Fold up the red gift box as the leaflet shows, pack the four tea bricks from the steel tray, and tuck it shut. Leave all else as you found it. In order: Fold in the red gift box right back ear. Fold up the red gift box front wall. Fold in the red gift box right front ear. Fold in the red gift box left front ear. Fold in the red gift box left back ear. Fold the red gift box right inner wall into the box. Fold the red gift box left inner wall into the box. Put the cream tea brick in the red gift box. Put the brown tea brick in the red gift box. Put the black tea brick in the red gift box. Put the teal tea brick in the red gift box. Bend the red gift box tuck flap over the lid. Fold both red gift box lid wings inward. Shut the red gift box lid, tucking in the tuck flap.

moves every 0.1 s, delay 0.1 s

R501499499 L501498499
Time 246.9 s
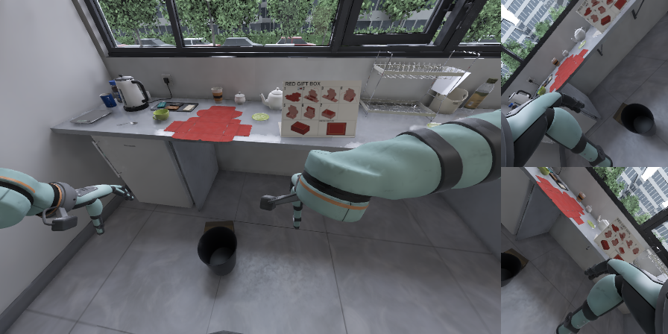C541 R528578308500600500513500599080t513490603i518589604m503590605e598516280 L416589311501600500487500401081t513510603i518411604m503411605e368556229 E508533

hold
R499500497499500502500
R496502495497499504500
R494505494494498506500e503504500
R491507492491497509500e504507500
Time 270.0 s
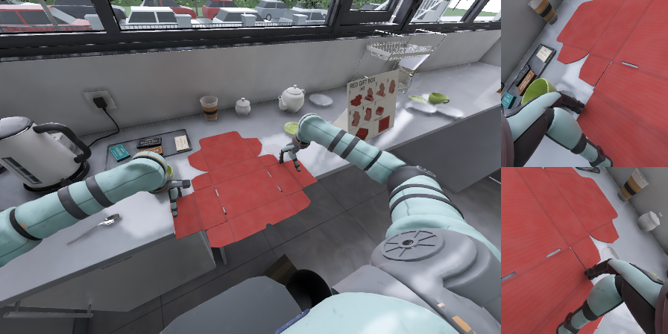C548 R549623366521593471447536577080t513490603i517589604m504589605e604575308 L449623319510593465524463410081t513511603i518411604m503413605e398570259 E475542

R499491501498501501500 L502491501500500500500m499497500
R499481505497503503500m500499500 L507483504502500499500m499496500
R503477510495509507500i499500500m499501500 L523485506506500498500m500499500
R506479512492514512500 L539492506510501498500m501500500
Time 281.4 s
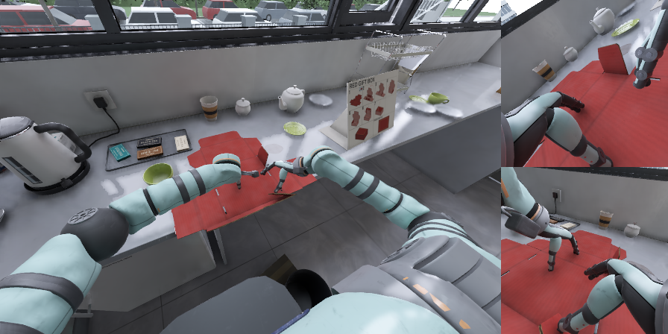C548 R526618342454584472456505590080t514495603i518589604m504589605e612589288 L496627353514599507519504402081t512509604i518411604m504410606e438574277 E475542

R479491508517497487500 L475471479500497504500t501500500m500500499e469490497
R482495500515494486500t499499500 L467474471504495496500t501504499m500497499e452500487
R486499493512492486500t499496500 L460480466508493487500m500496499e440510475
R490503489509491486500 L456485464511492481500e436518461
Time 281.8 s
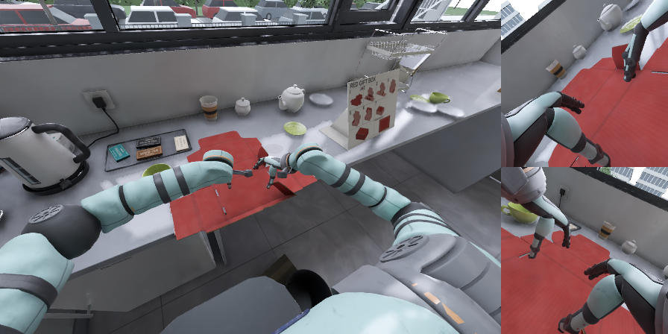C548 R519617345473596491450493586080t513494603i518589604m504589605e606590294 L485616343514598511525507403081t512508604i518411604m504412606e418574270 E475542

R492506488507490486500t500497500 L455488463512491478500e439521450
R492507489506490487500t500498500 L457491461511492478500t501501500e446521443
R493510490505493489500 L466497456509494479500e456522440
R495513491504495493500t500499500 L477504451507496481500e467522438
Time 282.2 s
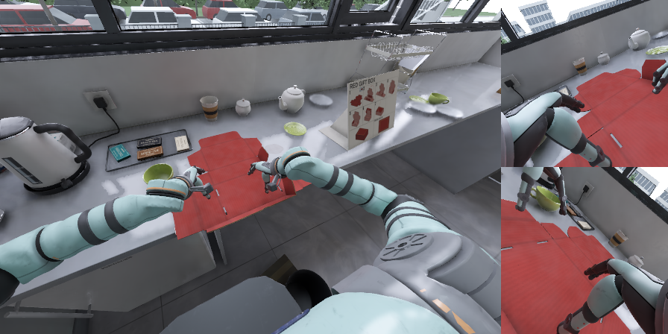C548 R516620341493600500437496578080t513490603i518589604m504589605e602591299 L467612328541586531540513409081t512510603i518411604m504410605e395583247 E475542

R497515493502497496500 L489512447506499482500e477523437
R498516494 L499518446505501484500e487523438
R499513495 L514519460502501489500
R500508497 L528517478501501493500
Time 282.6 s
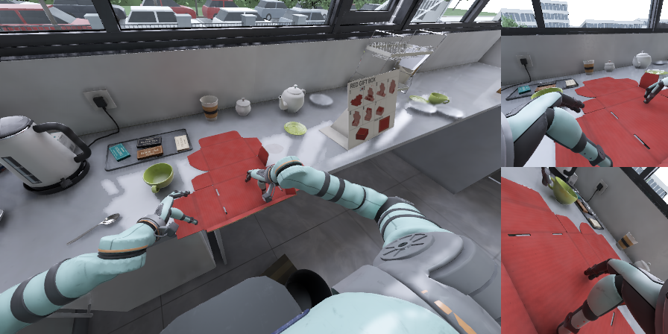C548 R515627339499600502434497575080t512489603i518589604m503590605e601595297 L465617307560571538544510411081t513510603i518411604m504410605e390594224 E475542

R500507499 L533511498
L529502513
Rt502500500 L513493523e510499526
L496487528e497485525
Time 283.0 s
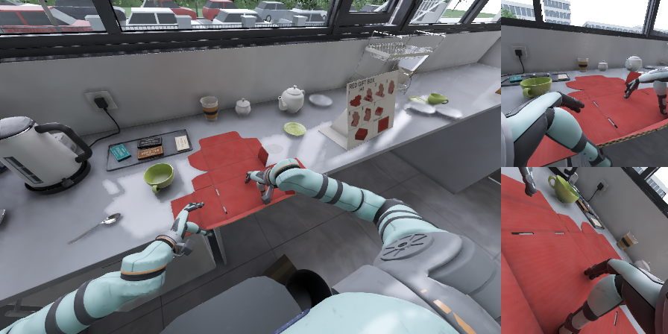C548 R514627339499600503434497575080t511489603i518589604m503590604e600595298 L477621308563568538544509411081t512511603i518411604m504410605e398601230 E475542

Rt502500501m502499502 L493486531500500501500
Rt503501501 L499488533499500502500
Rm502499502 L511490530497500503500
L522492525496499504500e521492536
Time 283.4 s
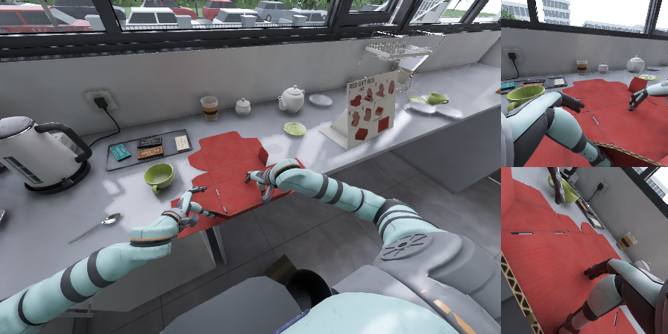C548 R514627339498600504435496576080t512489603i518589604m503590605e601595298 L476616322562569537543509410081t512512603i518411604m504410605e401595243 E475542

L529496517492499505500
Rt503501501 L534500509488499506500
L535505499487500506500t502498501
Rt503502501 L531509492489500505500t503498501
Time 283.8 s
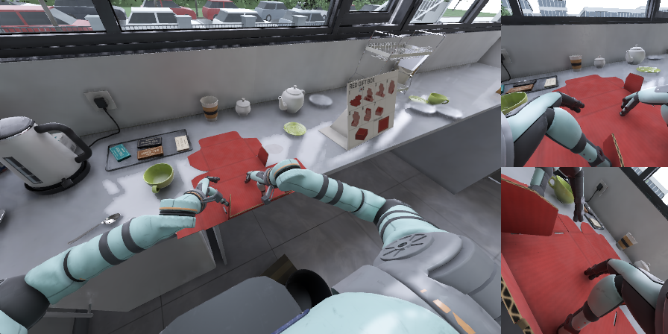C548 R514627339498600504434496575080t512489603i518589604m503590605e600595298 L489616328556579527544499410081t511511603i518411604m504410605e414593257 E475542

Rt503502501 L519506492493500503500
L507501496
hold
Lt501501500
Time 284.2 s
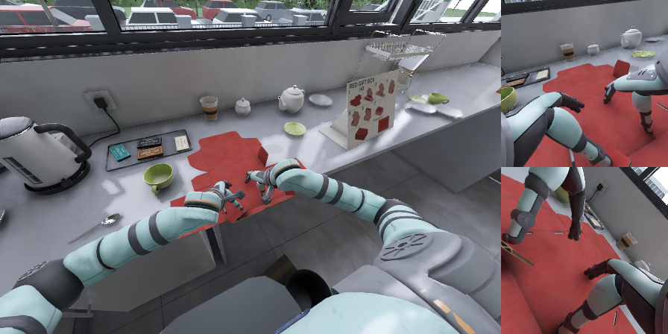C548 R514627339498600503434496575080t513489603i518589604m503590605e600595298 L496618325553583519544493410081t514509604i518411604m504410605e419594259 E475542

hold
Rt503502501
L499500501t500502499
L499501502
hold
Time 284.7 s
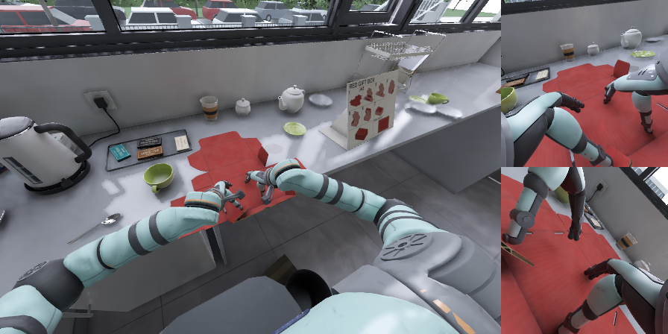C548 R514627339498600503434496575080t513489603i518589604m503590605e600595298 L496619325553583519544493410081t514510603i518411604m504410605e419594259 E475542

Lt499501500
hold
hold
Rt503503501 Lt499500500
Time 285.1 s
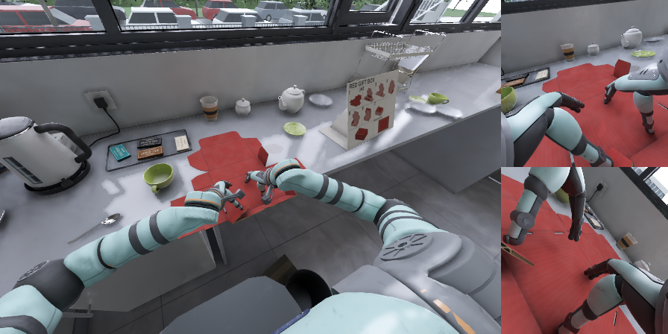C548 R514627339498600503434496575080t513489603i518589604m503590605e600595298 L496619325553583519544493410081t513511603i518411604m504410605e419594259 E475542

hold
Lt499500500e509516491
Le519529482
Rm502498502 Le523531480
Lt499501500e523525482
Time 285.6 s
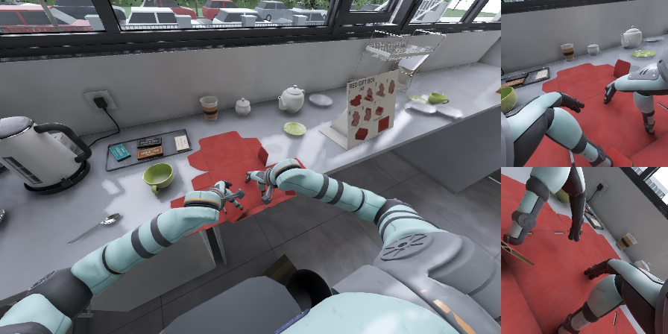C548 R514627339498600503434496575080t513489603i518589604m504590605e600595298 L496619325553583519544493410081t513510603i518411604m504410605e425603253 E475542

hold
Rt503503501
Rm501498501
hold
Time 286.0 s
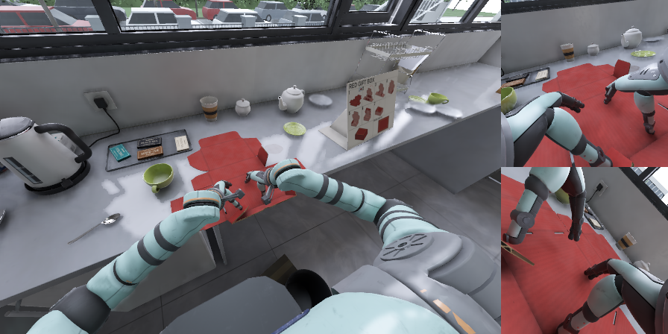C548 R514627339498600504434496575080t513489603i518589604m504590606e600595298 L496619326553583519544493410081t512511603i518411604m504410605e428606251 E475542

hold
L494486503510500499500t500496501i500504501m500504500
L488472505519502499500t500491502i500503501m500502500
R499507498 L486471504516506500500t501486503i500507502m500504500
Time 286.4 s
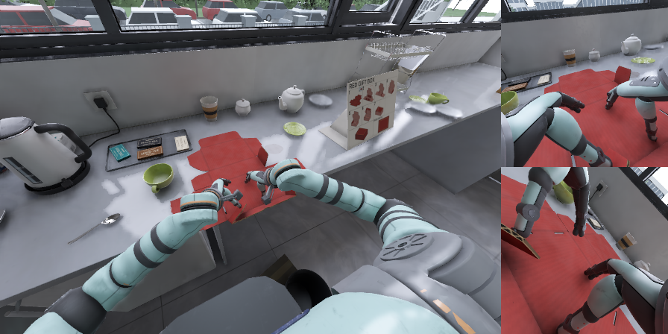C548 R514627339498600504434496575080t513489603i518589604m504590606e600595298 L493613327554579530543505410081t512508604i518414605m504413605e424606250 E475542

L486474503507511501500t500496501i500503500
Rt503504502m501498501 L485478501497516503500t500499500i500502500m500501500
Rm501498500 L484482499492519506500t500492501i500505501m500503501
L481486498494520508500t500502499i500500499m500502500
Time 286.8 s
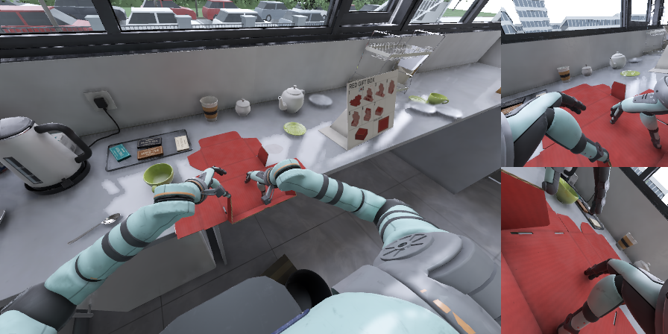C548 R514627339498600504434496575080t513489603i518589604m503590605e600595298 L487604327555581518521507402073t513501605i518417606m504415605e412596253 E475542

L478488497498521510500t500498500i500503500
Rm501498501 L475490495502521511500t500491501i500507501m500504500
L472494496506520512500t500499500i500502500
L472497499509520512500t500500499i500503500m500505500
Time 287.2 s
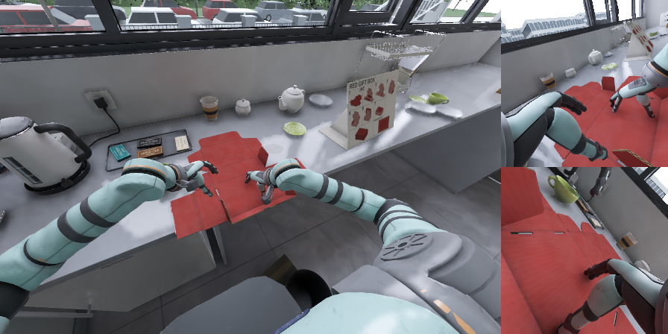C548 R514627339498600503434497575080t512489603i518589604m503590605e600595298 L476600325544590505488511401061t513495606i518423606m504419606e400584253 E475542

L474499502510521511500i500500499m500504500
R499507498m502497502 L476501507511520511500t500501499i500502500m500504500
Rt504505502 L477504511513520510500i500500499m500501500
L477506513514520509500t500491500i500505500m500503499
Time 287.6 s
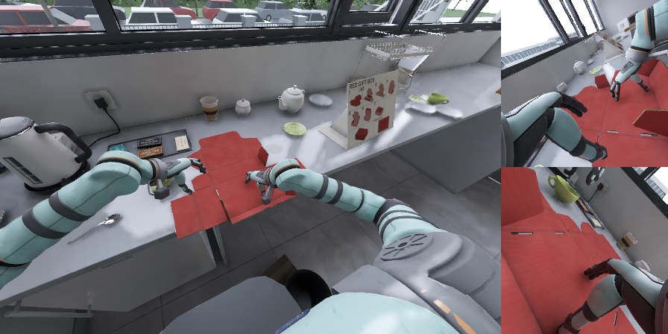C548 R514627339499600503434497575080t512489603i518589604m503590605e600595298 L465601328531595509456523413062t513498605i518424606m504423606e394580249 E475542

R499506498500500501500 L478507515515518509500t500499500i500500499m500502500
R499505497502500502500 L480510517516515507500t500496500i500505500m500505500
R500504496505500503500t505505501m502497501 L483514517516512503500t500501500i501500500m500502500
R502501495510500506500t506505502 L487517517517508499500t501490500i500507501m500503500
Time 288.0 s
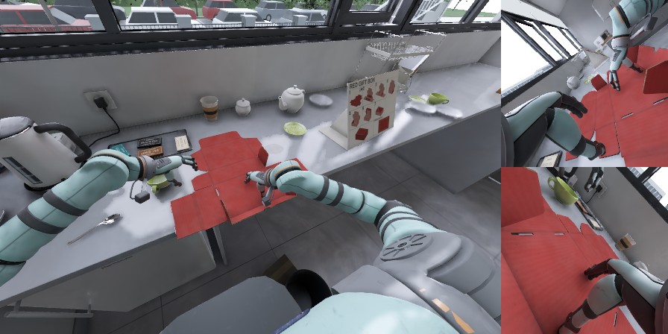C548 R514627338497600507435493575080t511489603i518589604m505589606e601596296 L456606336527593525436536433054t513494605i518428605m504426605e395583246 E475542

R502499494514500508500 L490520517518504496500t500499500i500502500
R502497494515500508500t507505502 L492523516517501494500t500494500i499505500m500503500
R502498496514500508500m499500500 L496525515515500494500t500503500i500499500
R501499498509501506500t507503501m499501499 L504524513509500496500
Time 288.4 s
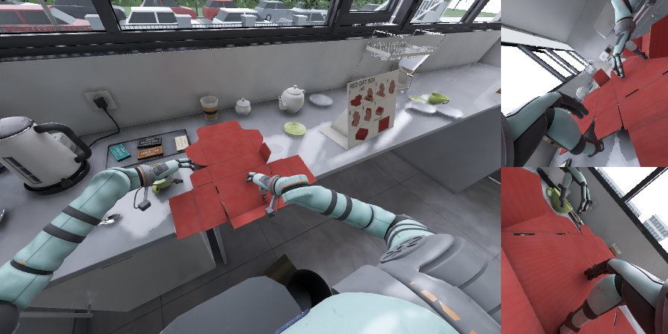C548 R515625337487596526436472571080t512490603i518589604m505587606e605599286 L453616344535582546438557446047t513489605i517431606m504429605e403597243 E475542

R500501499504501503500t507503501m499502499 L512521511i500498500
Rm499502499 L520512513
L523504514
L515500508
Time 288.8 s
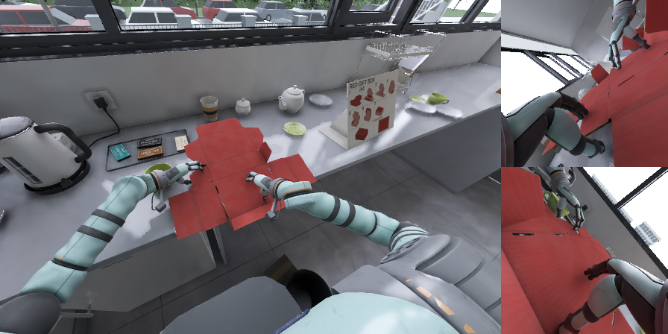C548 R515625337486595529436469571080t512490603i518589604m504589605e606600284 L460622350536580548438559448050t513492605i518430606m504429605e412600248 E475542

Rt507503501 L506499502
Rt507503501
Lt501493500i500503500m500502500
R499503500500500501500 Lt501488499i500507499m500504499
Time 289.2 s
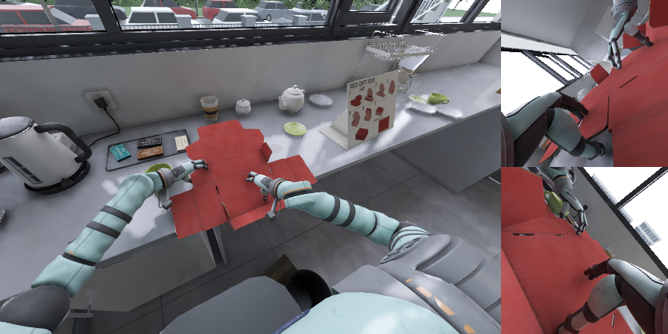C548 R515625337486595529436469571080t513489603i518589604m503589605e606600284 L462622351536580548438559448052t512494605i518430606m504429605e413600249 E475542

R498506502493500498500 L503496499501501500500t502485499i500509499m500505499
R497509504486501494500 L505492499501502500500t502491500i500505500m500503500
R497511505483501493500 L506490499500502501500t501494500i500505500m500505500
R497513504484501493500t506505501 L507489499499504501500t500510501i500492501m500496501
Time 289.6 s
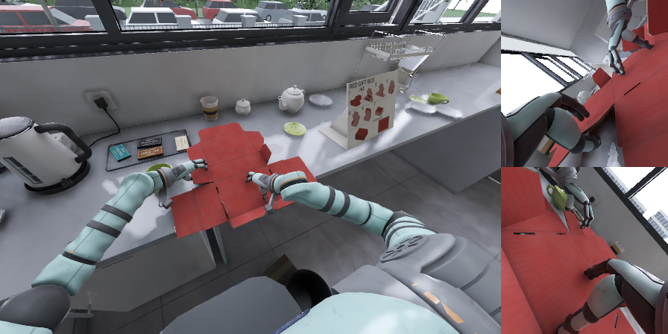C548 R514627338494599511434488574080t513488603i518589604m503589605e602597294 L463620351537580548437559450034t513483604i517437605m504434605e413599250 E475542

R499511502490501496500 L512485501498508502500t500512500i500492500
Rt506507502 L511487501t500513500
R500499500501500500500t506507502m500501502 L496504499500497499500t500508499
Rt506507502
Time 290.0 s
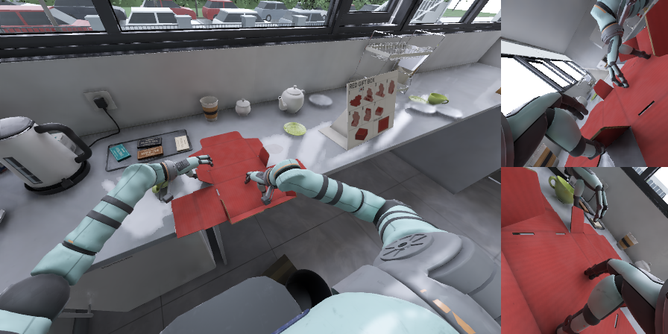C548 R514627338499600503434497575080t515489603i518589604m504590605e600595298 L465617351538581545434558452054t513496604i518430605m504430605e412597252 E475542

Rt504507502 Lt500501500
Lt500499500
Rt502507501 Lt500498500
Rt501507501 Lt500497500
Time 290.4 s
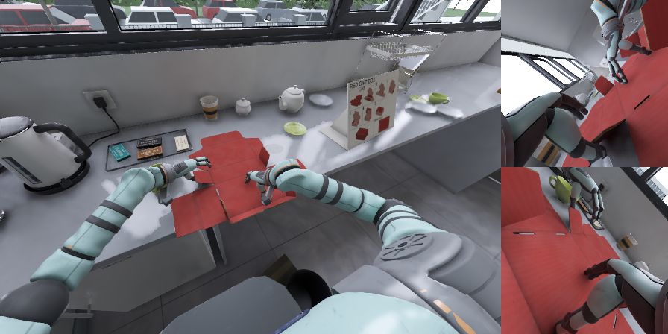C548 R514627338499600504434497575080t517490603i518589604m503590606e600595297 L465618350538581545435558451055t512497604i518429605m504430605e413598251 E475542

Rm500499500 Lt500496500
Rt500505501 L500498499t500499500i500502500m500502500
R500505499499501501500t499503500m500499499 L507491500500505502500t500495501m500501500
R500510499499501502500t498501499m500499499 L516482501498510504500t501488500i500507500m500504499
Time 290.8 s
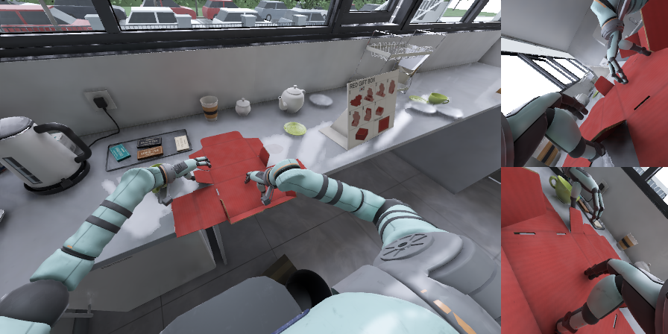C548 R514627338499600503434497575080t516492604i518589604m503591605e600595298 L466616351538581544433557453052t512495604i517431605m504431605e413597253 E475542

R501510499 L524484505496512506500t501479498i500512499m500506499
R502510499500500501500t501502500 L530490511495511508500t503470494i500518497m500509498
Rt502503501m501498501 L531500516495507509500
Rt501503501 L528510518496502508500t500506501i500495501m500500501
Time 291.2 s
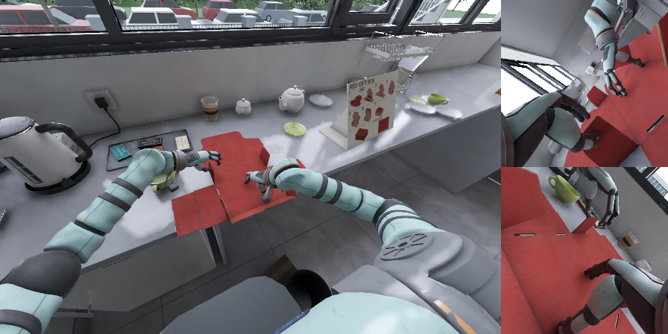C548 R514627338499600502435498576080t515491602i518589604m503591604e600595298 L478613355535588533420546461015t514470601i517447603m504439604e421587265 E475542

Rt500504501 L523519516497500507500t498518503
L516523513497500506500t498513504i500496502m500500501
Rm501497502 L508517507498500504500t499501501m500504500
R501510499t499503500 L501505502500499502500
